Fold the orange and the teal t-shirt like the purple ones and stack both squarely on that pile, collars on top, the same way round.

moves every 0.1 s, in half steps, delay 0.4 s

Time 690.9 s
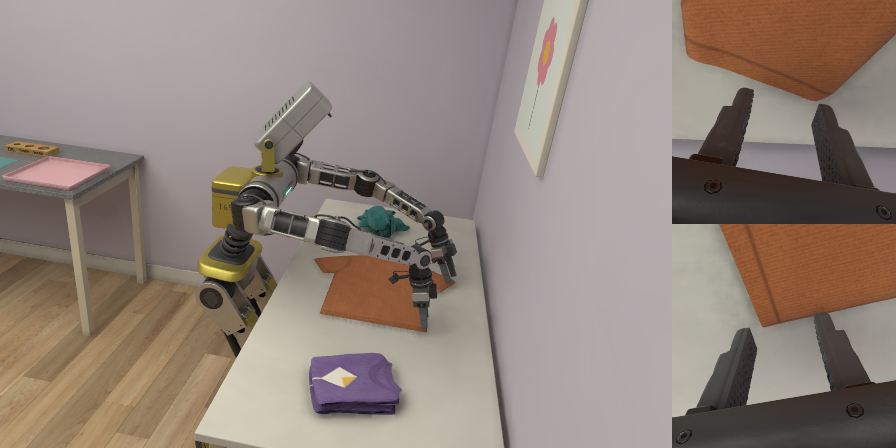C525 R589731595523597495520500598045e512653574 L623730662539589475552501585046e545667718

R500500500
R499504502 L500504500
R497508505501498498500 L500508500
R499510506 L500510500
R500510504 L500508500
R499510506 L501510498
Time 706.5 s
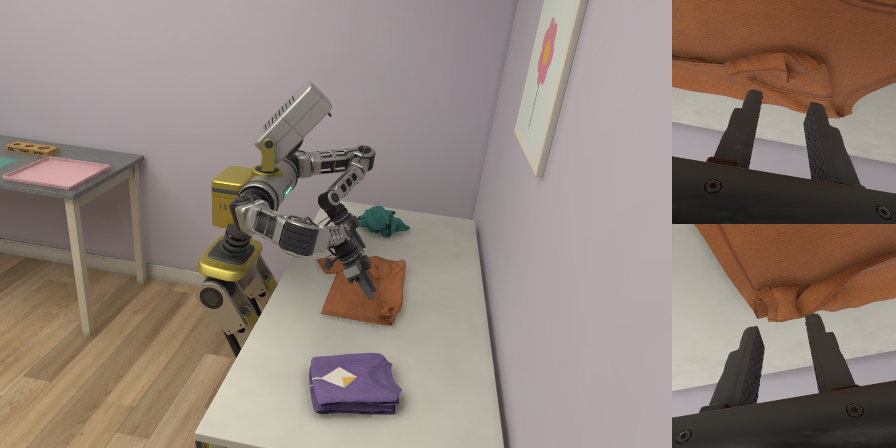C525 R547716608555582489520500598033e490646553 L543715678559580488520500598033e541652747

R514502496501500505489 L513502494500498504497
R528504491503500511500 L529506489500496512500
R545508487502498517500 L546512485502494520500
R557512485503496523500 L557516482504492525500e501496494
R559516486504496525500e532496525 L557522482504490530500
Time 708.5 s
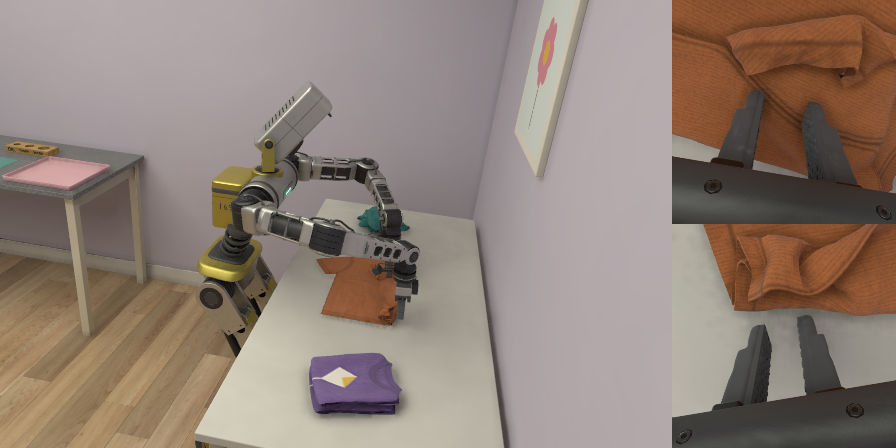C525 R570732602505600499512500599022e509653569 L567734669506600500499500600030e544661736

R468504503 L466502499
R471506502e488490489 L468502500
R471508502 L469502501
R469508501 L469502501
R466506499 L468502500
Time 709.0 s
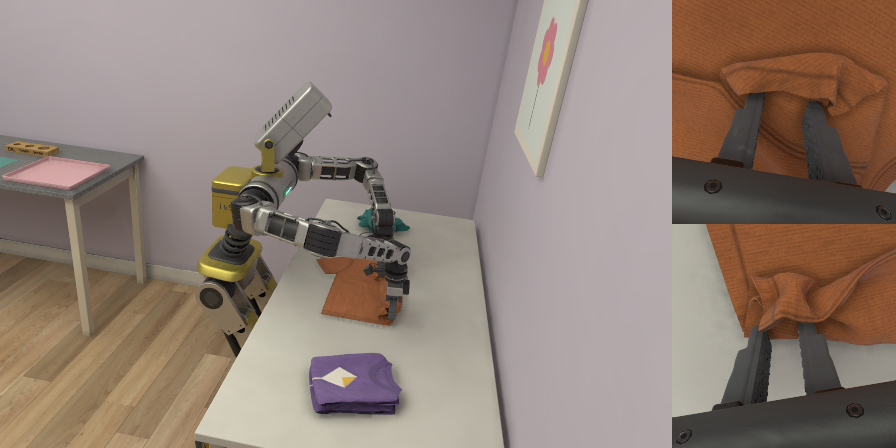C525 R563732603505600499512500599022e506652565 L560734670505600500499500600030e544661738

R464506498 L466502499
R460506498 L463502500
R455504497 L463500500
R455502497 L462498501
R458498497 L462494506
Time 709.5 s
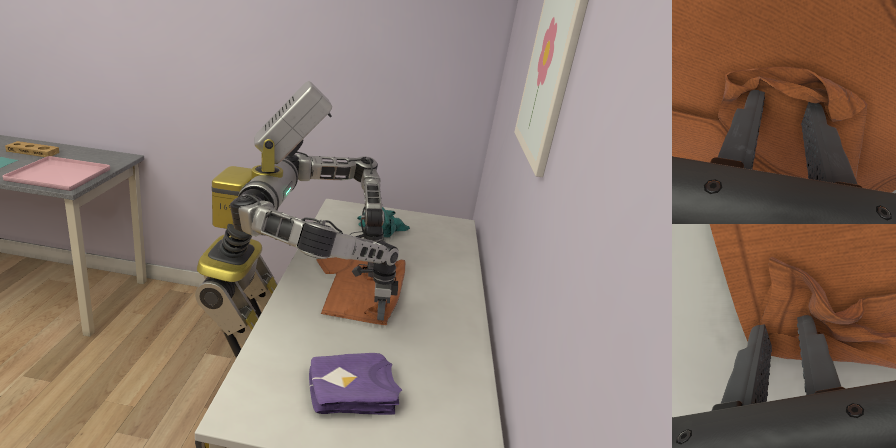C525 R555734603505600499512500599022e502651561 L551735670505600500499500600030e544661740

R462482499 L463482511
R465468501500502500500 L466468515500498500500
R469458501500512500500 L470458515500488500500e495470516
R472456500502524501500 L476456514500478500500
R477458500502528501500 L483460513499476502500
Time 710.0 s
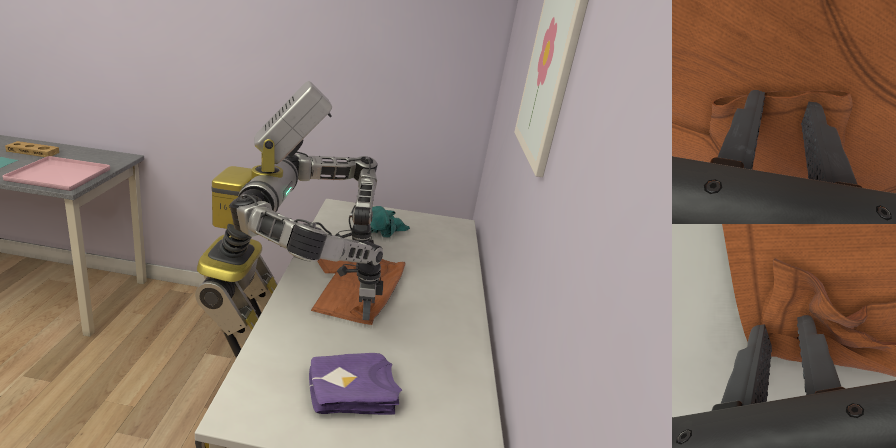C525 R543734603505600499512500599022e495650556 L541734671505600500499500600030e543661740

R483464502502526501500 L489466512499478502500
R489472503500520500500e491480499 L495472509500482500500
R493480500500514500500 L497480505500488500500
R496490500 L498488503
L499496502500498500500
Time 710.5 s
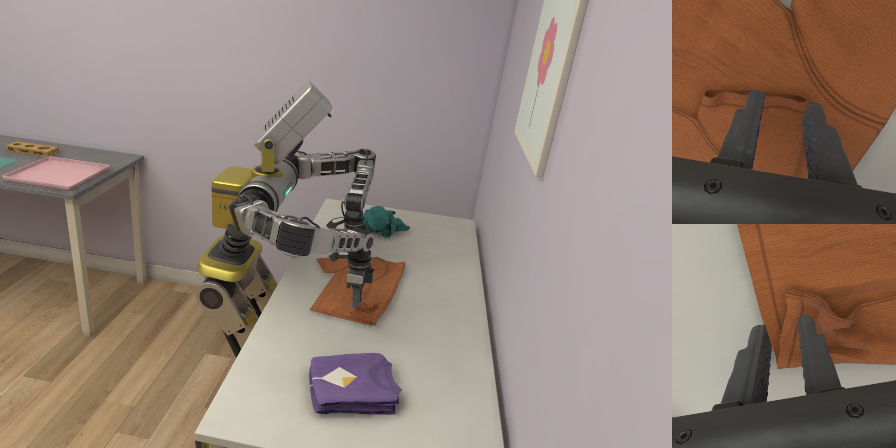C525 R536723603505600499529499596022e488646552 L535723675505600500484501599030e542655745

R500500500
hold
R502500501500500500527 L500502500500500500511
R504504505 L504504500
R510508510501500503500 L510508503499500502500
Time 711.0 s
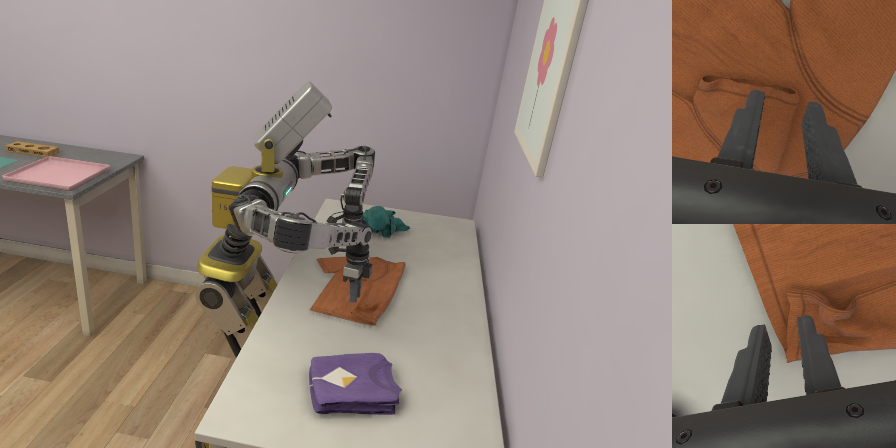C525 R534719603505600499537499593022e486643551 L534719676506600500476501597030e541652746

R518512517 L517514507499498502500
R523514520501498503500 L523518509501498503500
R525516521501498503500 L523520509500496504500
R525520521501498503500 L521520508500496504500
R521520519501498503500 L519520507500496504500
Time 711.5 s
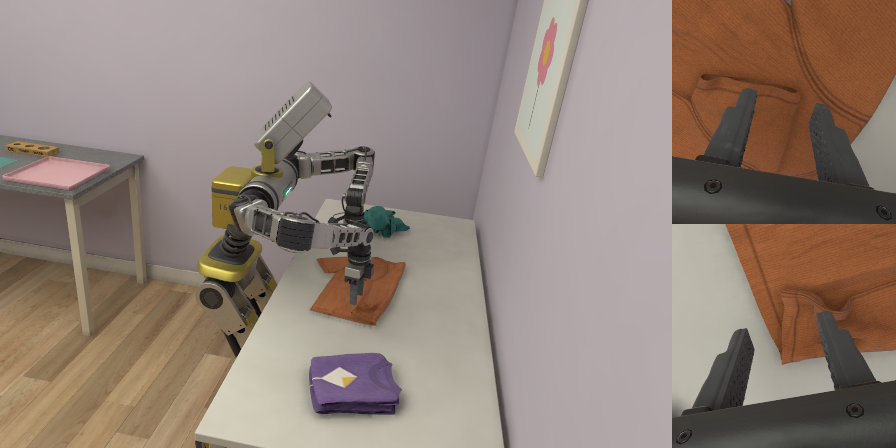C525 R536720604504600499537499593049e488643552 L535720676505600500476501597041e541653747

R516520516501498503500 L518522506
R512518511501498503500 L511522504501498503500
R509518508501498503500 L507520504499498502500
R507518504 L504518500
R505520503 L504518500
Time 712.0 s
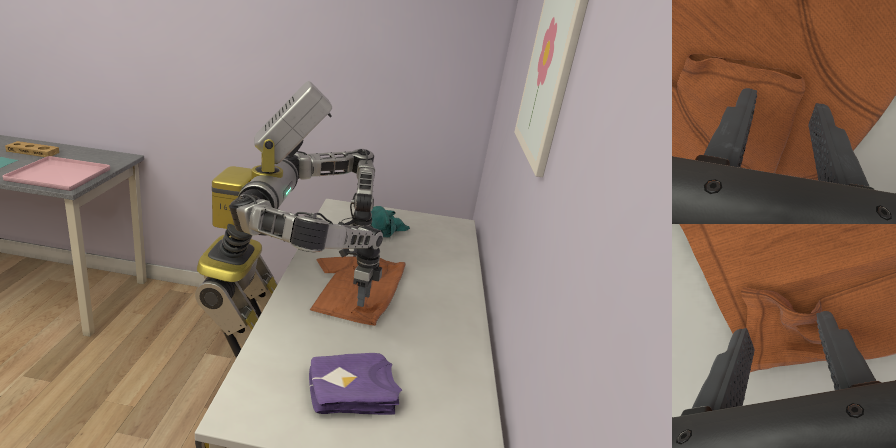C525 R542725610501600500535500594049e497645558 L541726678501600500473500596041e541656749

R504520500 L503518499
R503518499 L502518501
R502516501 L502516501
R502516501 L502514501
R502512501 L500510500
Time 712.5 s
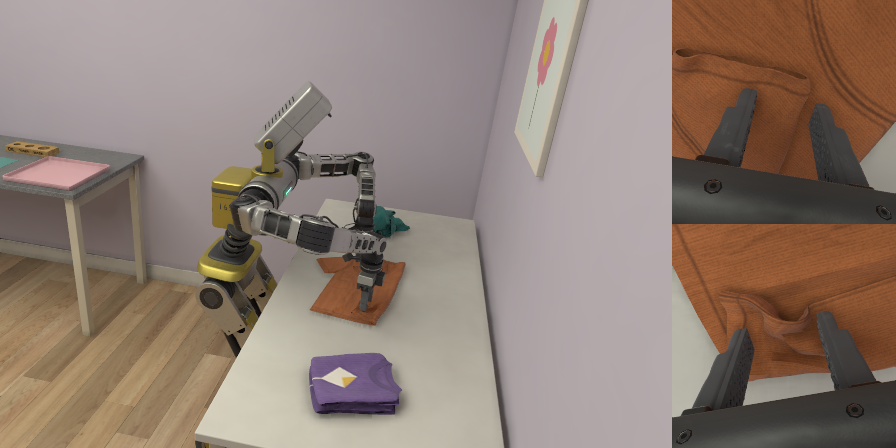C525 R544731612500600500534500594049e501648561 L543731679500600500472500596041e541660750

R500508500 L500508500
R500504500
hold
hold
R500500500500500500490 L500500500500500500490
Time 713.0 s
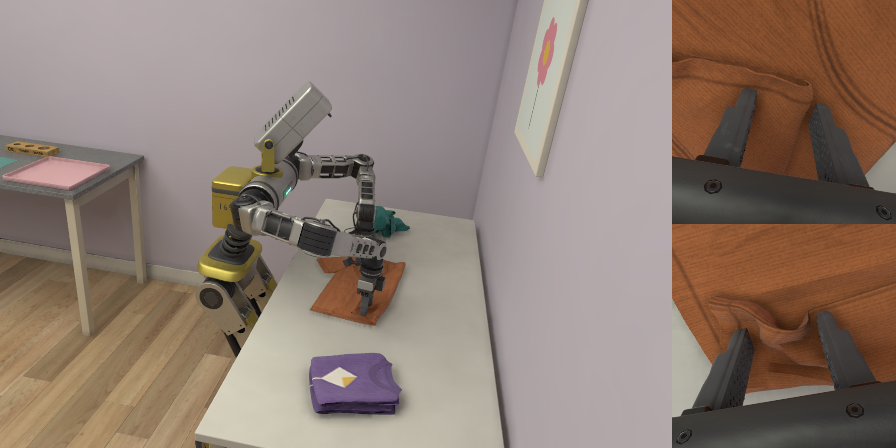C525 R545734612500600500534500594049e502650562 L543735679500600500472500596041e541662749

R500500500500500500490 L500500500500500500490
R500500500500500500490 L500500500502500501490
R500500500500500500490 L500500500502500501490
R500500500500500500490 L500500500500500500490
R500500500500500500490 L500500500500500500490
R500500500500500500490 L500500500500500500492
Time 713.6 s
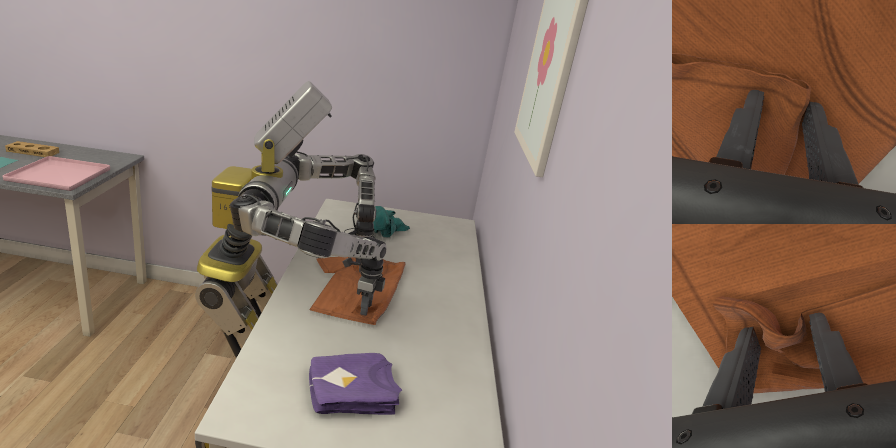C525 R545735612500600500534500594039e502651562 L543735679500600499472501596031e541662749

R500500500500500500490 L500500500500500500494
R500500500500500500491
hold
R500502500500500500495
hold
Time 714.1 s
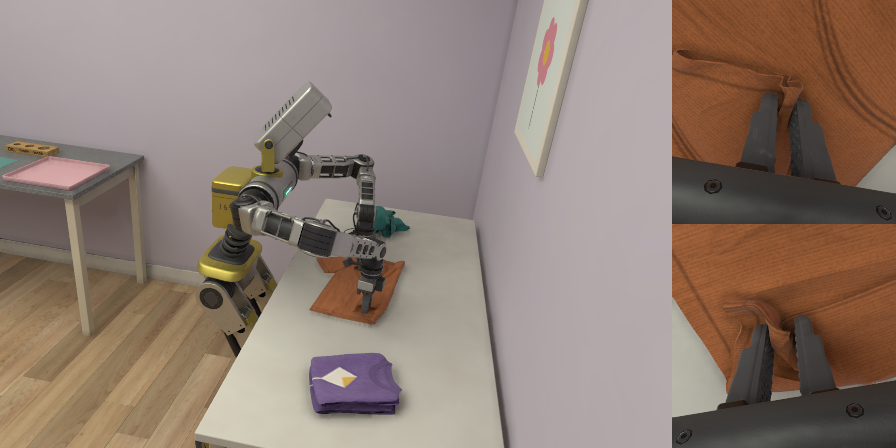C525 R545735612500600500534500594018e502651562 L543735679500600500472500596008e541662749

hold
hold
hold
hold
hold
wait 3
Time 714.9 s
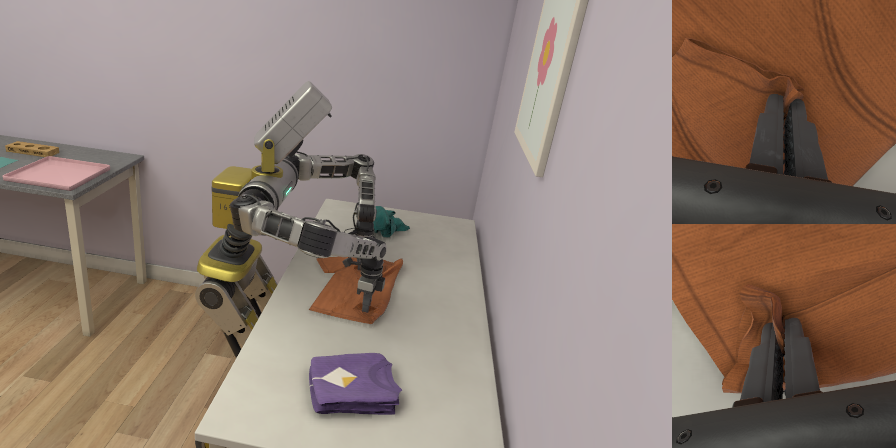C525 R545735612500600501534500594004e502651562 L543735679500600500472500596004e541662749

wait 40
R505494496 L507492500
R508488493 L514482499
R513482494 L520472498
R515480495 L524468498
R516478493498498499500 L524466498
R516478493 L524466498
R513480494 L522472499
R510486494 L517478498
R505494496 L510486499
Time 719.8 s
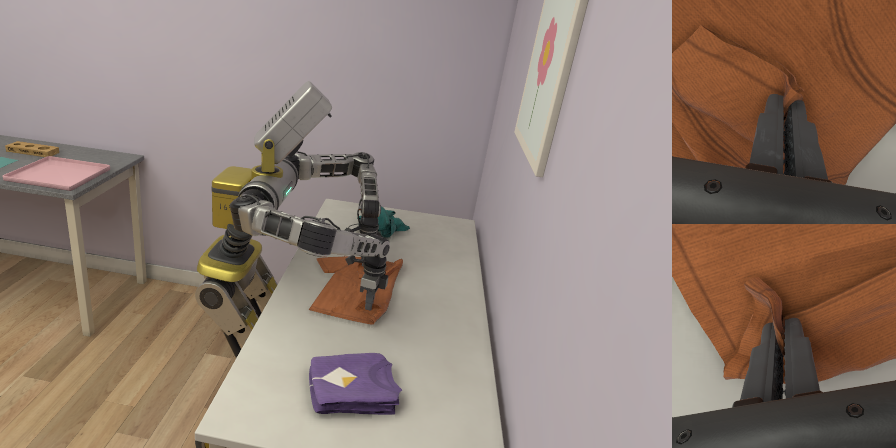C525 R547731611500600501534500594004e502649562 L547730678500600500472500596004e541659749

R501498498
hold
hold
hold
R504498498 L506494501
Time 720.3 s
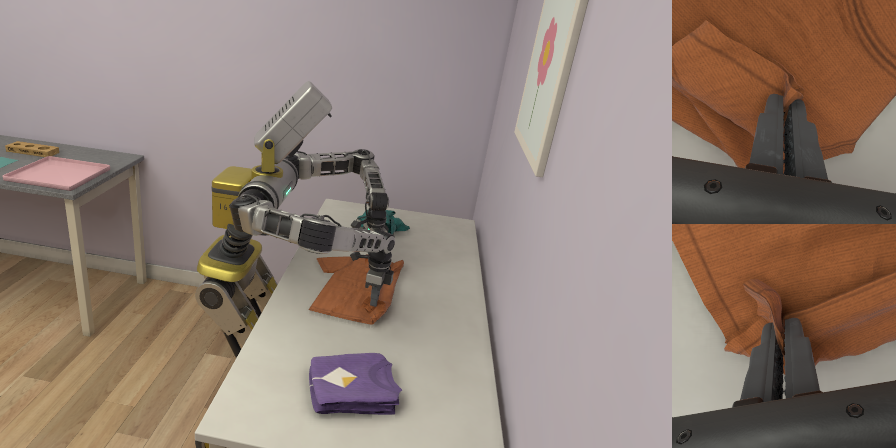C525 R550727609500600500533500594004e502648562 L552723678500600500472500596004e541656748

R506494497 L514486499
R512492495 L523474497500502500500e500478496
R517490494e507490508 L530466496e501478491
R520486493 L537460496501504498500
R526484492 L542456494501506498500
R527486490 L548456493500506500500
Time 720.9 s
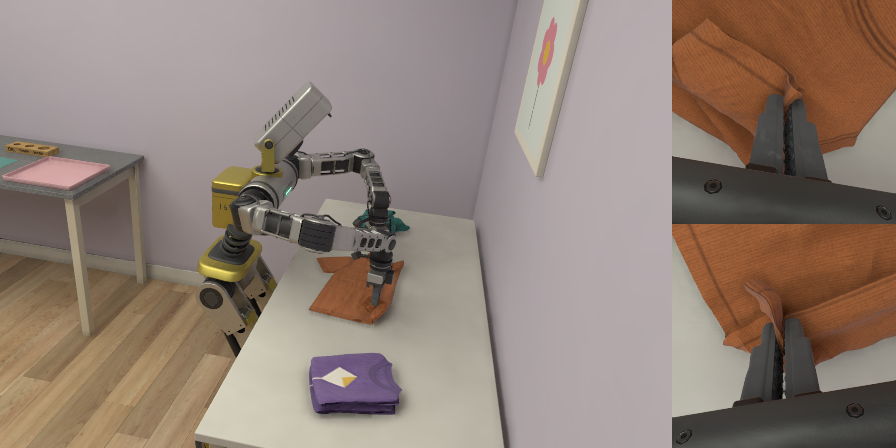C525 R551726609500600500533500594004e502648562 L554721677500600500472500596004e541656748

R526488492 L548460493502504501500
R527490493 L548466493503504499500
R531492490 L548470493501506498500
R531496490 L551478492
R531498490 L552482493500504500500
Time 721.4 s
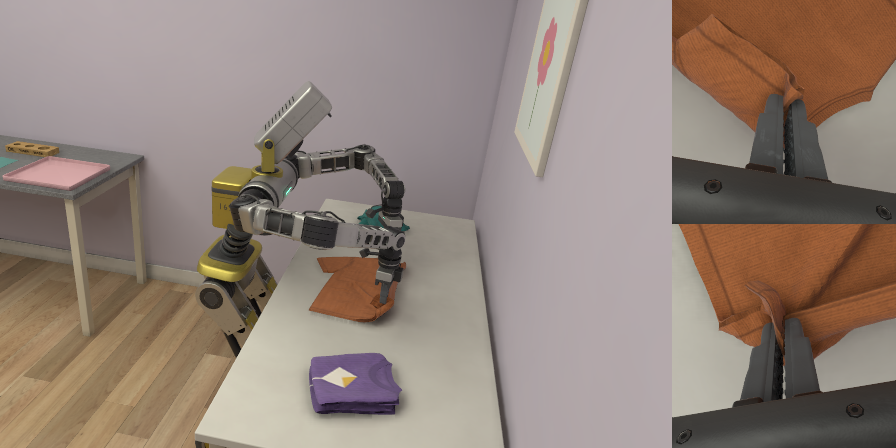C525 R557722607500600500533500594004e503646564 L565710676500600500477500597004e542651745

R532500488499498502500 L551488492501506498500
R534502489499496502500 L551492492502508497500
R534502489498496499500 L553494492500508496500
R537502489498494499500 L556494491500508496500
R537502489 L558494492502506497500
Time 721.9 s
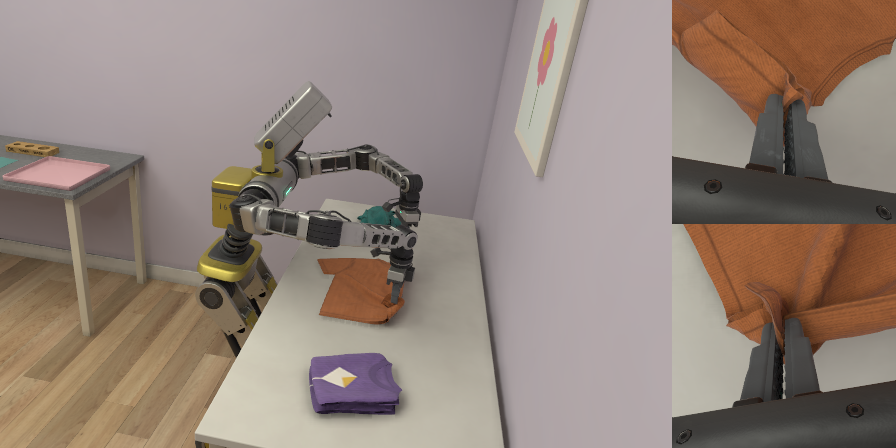C525 R566721605500600500533500594004e506647567 L578703673500600500482500598004e543648737

R538502490500494500500 L556496491502506497500
R536502490498494499500 L549498491500506496500
R529502489497496501500 L542498494500506496500
R521502491 L534500497
R516502493498498499500 L524500498501502498500
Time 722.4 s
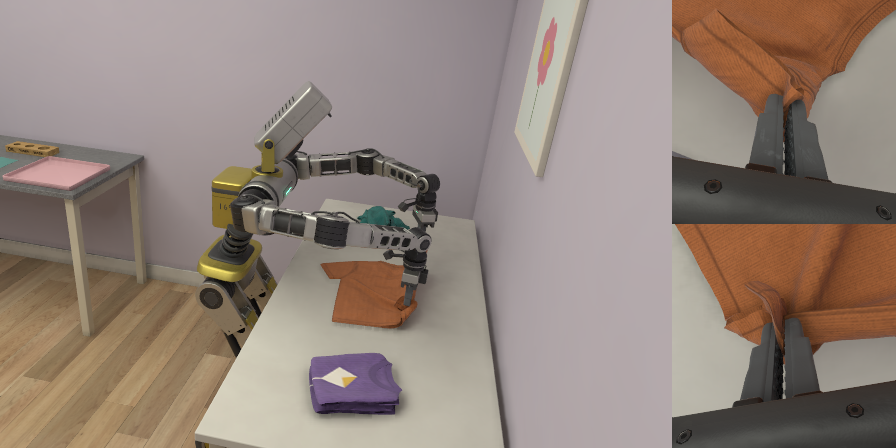C525 R576721603500600500529500596004e511650573 L593701670502600500489500599004e544649726

L513500501
R502502497
hold
hold
hold
